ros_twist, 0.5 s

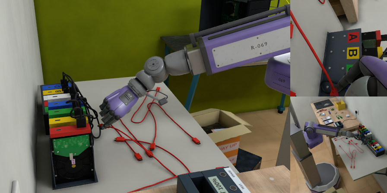R 581 -333 75, 33 -54 -77, 86 51 2, 0, tips 15 38 122, 16 64 123, 7 33 73, -8 29 66, -17 31 59. Base. Camera 1007 474 604, -52 -74 -43, -82 57 2

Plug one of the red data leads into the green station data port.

twist: {linear: {x: -0.024, y: -0.046, z: 0.116}, angular: {x: 0.88, y: 0.03, z: -0.41}}
gripper: {position: 0.000}
thumb: {thumb_x: 0.002, thumb_y: 0.016, thumb_z: -0.008}
index: {index_x: 0.003, index_y: -0.017, index_z: -0.005}
middle: {middle_x: 0.000, middle_y: 0.000, middle_z: -0.004}
ring: {ring_x: 0.000, ring_y: -0.001, ring_z: -0.003}
little: {little_x: 0.001, little_y: 0.000, little_z: -0.004}
cmd_vel: {linear: {x: 0.000, y: 0.000}, angular: {z: 0.000}}
